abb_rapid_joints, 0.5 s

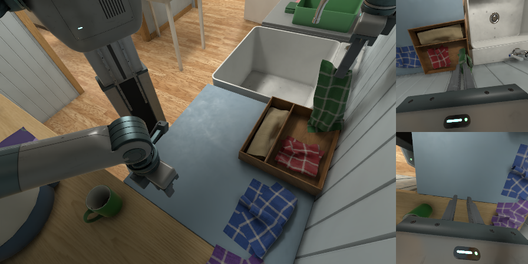R joints 77 28 -100 105 -105 77 -33, 546 -95 121, 0 1 -100, 92 39 0, 30. L joints 79 63 -77 89 85 -93 48, 612 497 267, 0 0 -100, -39 92 0, 9. Torso joints 877. Base. Camera 802 -78 669, -54 25 -81, 55 83 -11
T_ROB_R: MoveAbsJ [77.2,28.4,-99.8,105.4,-105.4,77.5,-33.1], vmax, fine, tool0;
T_ROB_R: g_MoveTo 29.9;
T_ROB_L: MoveAbsJ [78.6,63.3,-76.9,89.1,84.6,-92.6,47.8], vmax, fine, tool0;
T_ROB_L: g_MoveTo 8.5;
Set_torso [877.0];
Set_base [0.0,0.0,0.0];

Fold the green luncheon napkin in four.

T_ROB_L: MoveAbsJ [78.6,63.3,-76.9,89.4,84.6,-92.6,48.0], vmax, fine, tool0;
T_ROB_L: g_MoveTo 5.0;
